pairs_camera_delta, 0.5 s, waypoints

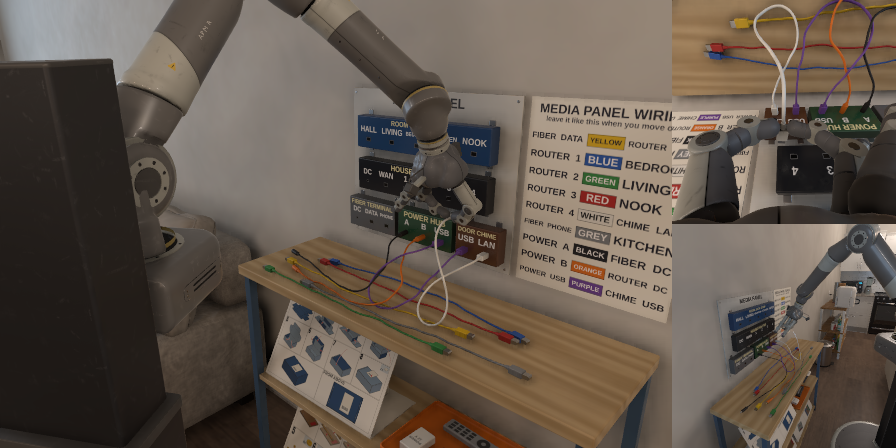R 247 -13 1115, 30 78 55, -64 -26 72, 8, tips 0 -18 158, 30 126 156, 0 14 160, -30 114 166. Base. Camera 582, -3 -95 -33

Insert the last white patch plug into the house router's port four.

position x=+17 y=-14 z=+38 rotation rx=-0.2 ry=-7.0 rz=-2.0 grip=-8 thumb thumb_x=+0 thumb_y=+8 thumb_z=-4 index index_x=+0 index_y=+0 index_z=+0 middle middle_x=+0 middle_y=-11 middle_z=-6 ring ring_x=+0 ring_y=+3 ring_z=-2 | base forward=+0 left=+0 turn_left=+0.0
